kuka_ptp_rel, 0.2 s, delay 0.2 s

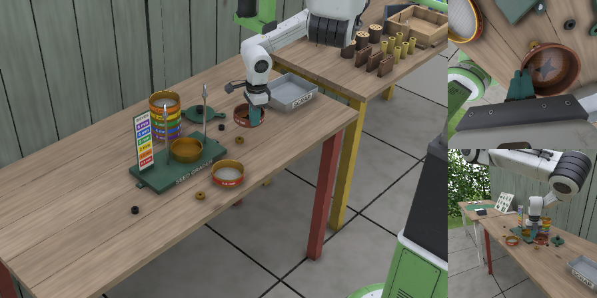R joints 68 79 -125 120 -119 67 -2, 607 -46 111, 0 0 -100, 89 -45 0, 4. Torso joints 573. Base. Camera -408 1129 1201, 55 -56 -62, -71 -71 1

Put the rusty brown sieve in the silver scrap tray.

PTP_REL {A1 3.38, A2 1.45, A3 0.24, A4 -5.32, A5 3.71, A6 -2.63, A7 -3.71}
GRIP(0.3)
